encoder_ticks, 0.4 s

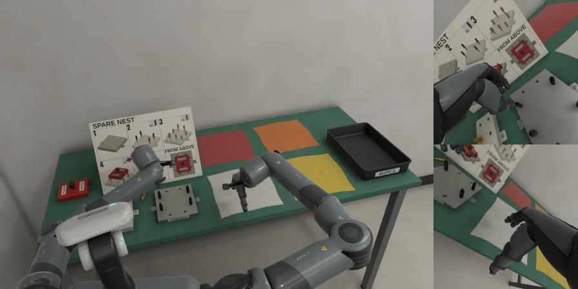R joints 64 92 -58 104 -93 56 -157, 571 -266 921, 0 0 -100, 99 17 0, 96, tips 17 -13 122, 29 106 123, 6 107 125, -18 107 121. L joints 66 31 -48 89 36 -92 64, 683 46 922, 0 0 -100, -99 -14 0, 25, tips 17 -26 124, 25 -68 125, 6 -68 125, -13 -40 67. Torso joints 519. Base. Camera -315 -205 1778, 82 1 -58, -2 -100 -6
2772,3092,1392,3235,984,2680,263,96,17,-13,122,29,106,123,6,107,125,-18,107,121,2796,2395,1500,3059,2456,997,2779,25,17,-26,124,25,-68,125,6,-68,125,-13,-40,67,519,0,0,2048

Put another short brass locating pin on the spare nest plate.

2772,3092,1392,3236,983,2680,264,96,17,-13,122,29,106,124,6,107,125,-18,107,121,2704,2502,1542,3249,2479,962,2775,25,16,-26,124,26,-67,124,6,-68,125,-13,-40,67,519,0,0,2048
